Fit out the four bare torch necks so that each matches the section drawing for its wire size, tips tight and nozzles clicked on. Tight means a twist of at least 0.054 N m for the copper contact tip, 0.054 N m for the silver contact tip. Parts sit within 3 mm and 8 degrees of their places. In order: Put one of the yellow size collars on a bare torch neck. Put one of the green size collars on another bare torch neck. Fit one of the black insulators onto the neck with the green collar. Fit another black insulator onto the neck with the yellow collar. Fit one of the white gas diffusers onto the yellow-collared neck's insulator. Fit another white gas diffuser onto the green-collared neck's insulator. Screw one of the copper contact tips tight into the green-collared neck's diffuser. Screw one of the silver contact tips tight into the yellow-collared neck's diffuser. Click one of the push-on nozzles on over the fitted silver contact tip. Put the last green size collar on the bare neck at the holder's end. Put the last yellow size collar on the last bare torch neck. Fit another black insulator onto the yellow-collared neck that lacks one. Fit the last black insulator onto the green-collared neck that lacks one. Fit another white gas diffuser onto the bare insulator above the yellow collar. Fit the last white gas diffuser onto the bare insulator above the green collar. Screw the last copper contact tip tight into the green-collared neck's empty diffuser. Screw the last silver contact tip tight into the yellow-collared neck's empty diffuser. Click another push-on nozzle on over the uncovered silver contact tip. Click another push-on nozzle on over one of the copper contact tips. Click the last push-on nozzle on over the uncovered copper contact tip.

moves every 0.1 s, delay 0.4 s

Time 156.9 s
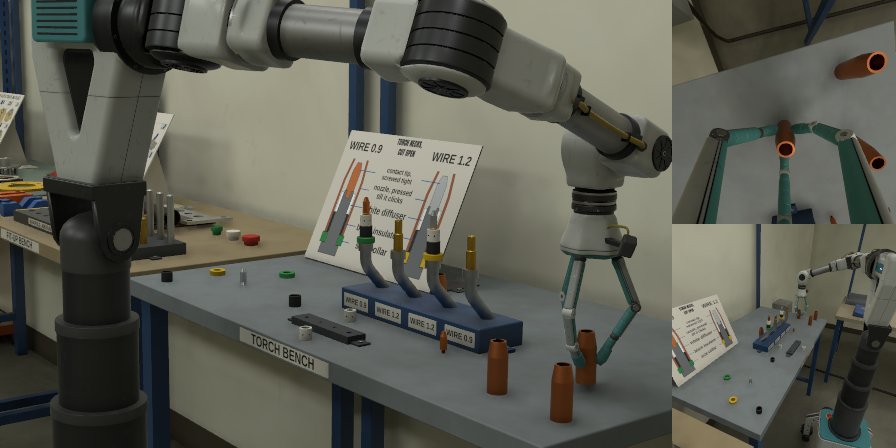C510 R589609620500600500401500517022t500484699i516510699m485509699e532503559

R464454552500484500500
R463455553500483501500
R463456552500482501500t500527489e516493525
R464457552500482501500e517491530
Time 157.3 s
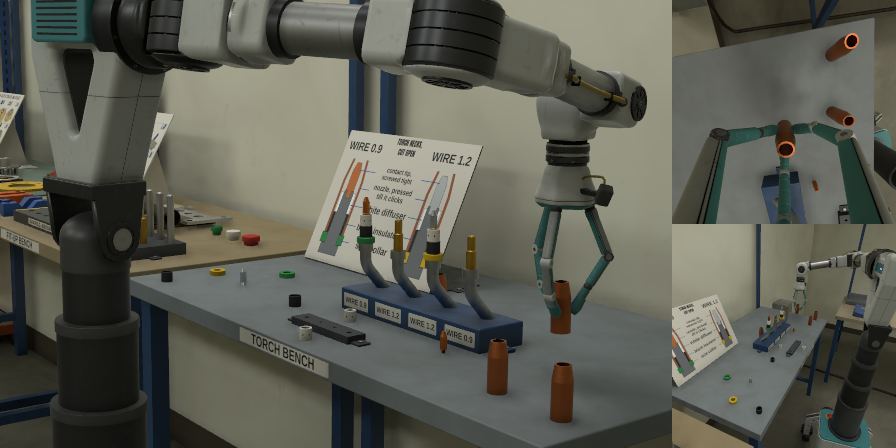C510 R581594632501600500400501505021t500484698i515510699m485509699e532501559

R464457553500482500500
R463458553500483500500
R463459553500483500500
R463461552500485500500
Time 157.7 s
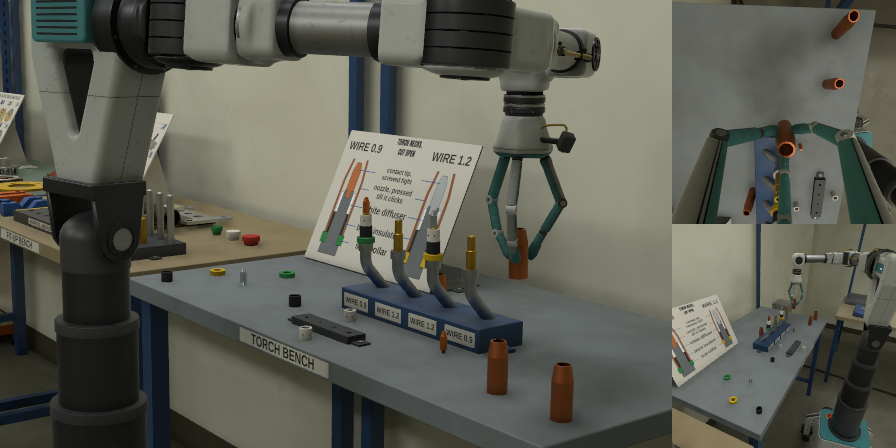C510 R568578651500600500401500484021t500485698i515510699m486510699e536500566

R464464551500486500500e513487545
R467470546500489500500
R471478540500492501500
R478492530500495501500
